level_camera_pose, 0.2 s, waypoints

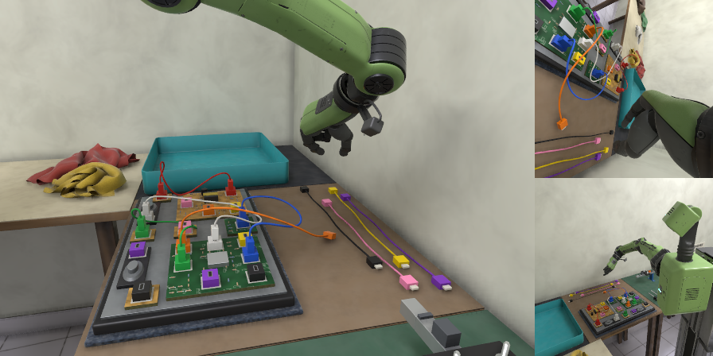R 118 167 651, 34 73 60, -90 7 43, 16, tips 15 25 124, 15 68 125, 6 44 74, -10 40 66. Base. Camera 359, 0 32 95, 100 1 0
R530542413534573560410507543016t500500500i500500500m500500500r500500500 B500500500

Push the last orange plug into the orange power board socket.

R530547413533573560410506543016r500501499
